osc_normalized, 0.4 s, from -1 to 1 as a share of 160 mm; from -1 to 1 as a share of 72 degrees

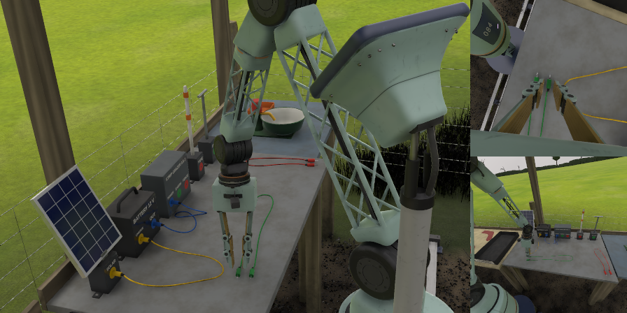R 464 -148 871, -4 19 -98, 98 20 0, 28. Base. Camera -27 1077 1858, 32 -84 -44, -94 -33 -7

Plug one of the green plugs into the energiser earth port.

[0.006, -0.016, -0.118, 0.000, 0.000, 0.000, 0.69, 0.000, 0.000, 0.000]
